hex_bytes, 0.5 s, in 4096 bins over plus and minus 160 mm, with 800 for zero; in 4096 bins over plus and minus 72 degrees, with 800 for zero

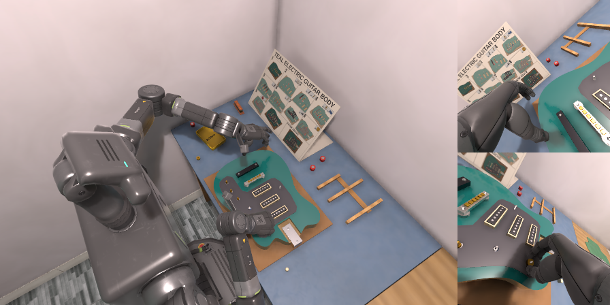R 31 1000 321, 0 100 0, 94 0 34, 7, tips 14 35 124, 25 59 126, 6 54 124, -10 43 56, -22 42 51. L 25 932 619, 0 100 0, -90 0 -43, 79, tips 16 2 125, 21 -92 126, 4 -92 126, -16 -136 106, -28 -60 108. Base. Camera 1890, -7 84 54, 100 9 0

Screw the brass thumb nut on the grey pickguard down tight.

8068057FC80880C7E7E4678F7158508278CC83680284A8138008008008008008008047FF7FF8008008002E1800800800800800800800800800800800800800800800800800800
